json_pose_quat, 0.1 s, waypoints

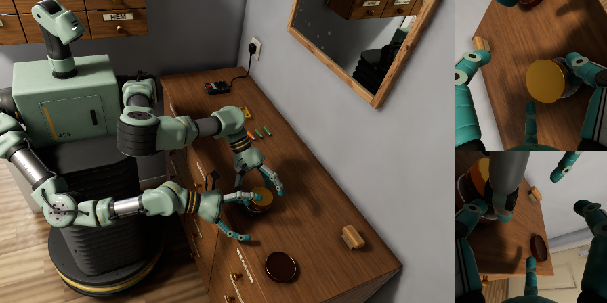R 524 409 73, 39 91 -15, 84 -28 47, 127, tips 0 -72 147, 62 36 147, -62 36 147. L 480 479 84, 64 30 -71, 4 -93 -35, 110, tips 0 60 147, 59 -34 147, -52 -31 147. Camera 955 66 836, -62 35 -70, 39 92 11
{"right": {"position": [0.524, 0.409, 0.073], "rotation": [0.213, -0.510, -0.563, -0.614], "gripper": 0.127, "thumb": [0.000, -0.072, 0.147], "index": [0.062, 0.036, 0.147], "middle": [-0.062, 0.036, 0.147]}, "left": {"position": [0.480, 0.479, 0.084], "rotation": [0.177, -0.923, 0.042, -0.339], "gripper": 0.110, "thumb": [0.000, 0.060, 0.147], "index": [0.059, -0.034, 0.147], "middle": [-0.052, -0.031, 0.147]}}

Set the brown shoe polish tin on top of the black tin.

{"right": {"rotation": [0.209, -0.509, -0.565, -0.616], "gripper": 0.129, "thumb": [0.000, -0.073, 0.147], "middle": [-0.062, 0.036, 0.146]}, "left": {"position": [0.458, 0.487, 0.124], "rotation": [0.179, -0.924, 0.034, -0.337], "gripper": 0.106, "index": [0.053, -0.030, 0.147], "middle": [-0.052, -0.031, 0.146]}}
